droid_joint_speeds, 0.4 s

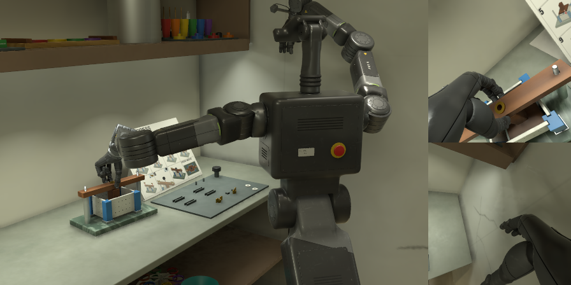R joints 128 15 -85 49 -93 94 -145, 565 -114 1408, 0 0 -100, 100 0 0, 96, tips 15 -12 123, 21 106 124, 4 106 125, -13 107 122, -28 104 102. L joints 109 114 -115 108 57 -55 42, 298 623 959, 0 -1 -100, -80 -61 0, 28, tips 15 -26 124, 24 -69 125, 6 -69 125, -10 -42 56, -22 -42 51. Torso joints 349. Base. Camera -1399 559 1515, 96 -18 -24, -18 -98 -1

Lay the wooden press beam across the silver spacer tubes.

[0.00, 0.00, 0.00, 0.00, 0.00, 0.00, 0.00, 0.00, 0.000, 0.000, 0.000, 0.000, 0.000, 0.000, 0.000, 0.000, 0.000, 0.000, 0.000, 0.000, 0.000, 0.000, 0.000, 0.00, 0.00, -0.01, 0.00, 0.00, 0.01, 0.00, 0.71, -0.009, 0.081, 0.028, 0.005, -0.046, 0.013, 0.001, -0.040, 0.015, 0.000, 0.000, 0.000, 0.000, 0.000, 0.000, 0.000, 0.000, 0.000, 0.000]
